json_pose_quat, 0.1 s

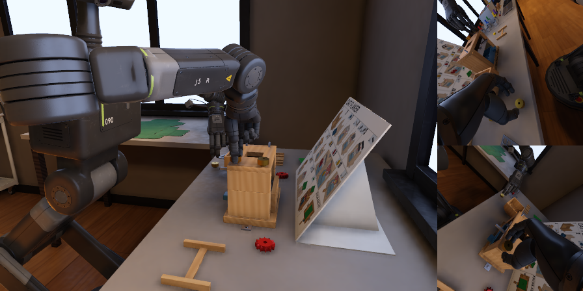R 444 -76 170, 0 0 -100, -14 99 0, 29, tips 15 25 124, 24 69 125, 6 69 126, -10 40 66, -22 39 59. L 293 278 60, 0 0 -100, -34 94 0, 37, tips 15 -21 124, 24 -73 125, 7 -73 125, -10 -40 66, -22 -39 59. Base. Camera 573 -701 377, -25 93 -28, 97 25 -2
{"right": {"position": [0.444, -0.076, 0.170], "rotation": [0.001, -0.072, 0.997, -0.002], "gripper": 0.029, "thumb": [0.015, 0.025, 0.124], "index": [0.024, 0.069, 0.125], "middle": [0.006, 0.069, 0.126], "ring": [-0.010, 0.040, 0.066], "little": [-0.022, 0.039, 0.059]}, "left": {"position": [0.293, 0.278, 0.060], "rotation": [0.000, -0.175, 0.985, 0.000], "gripper": 0.037, "thumb": [0.015, -0.021, 0.124], "index": [0.024, -0.073, 0.125], "middle": [0.007, -0.073, 0.125], "ring": [-0.010, -0.040, 0.066], "little": [-0.022, -0.039, 0.059]}, "base": [0.000, 0.000, 0.000]}

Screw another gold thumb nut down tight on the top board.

{"right": {"position": [0.444, -0.074, 0.170], "rotation": [0.000, -0.328, 0.945, -0.002], "thumb": [0.015, 0.024, 0.124], "index": [0.024, 0.070, 0.126], "little": [-0.021, 0.039, 0.060]}, "left": {"position": [0.293, 0.278, 0.059], "rotation": [-0.001, -0.175, 0.985, 0.000], "gripper": 0.036, "little": [-0.021, -0.039, 0.059]}}
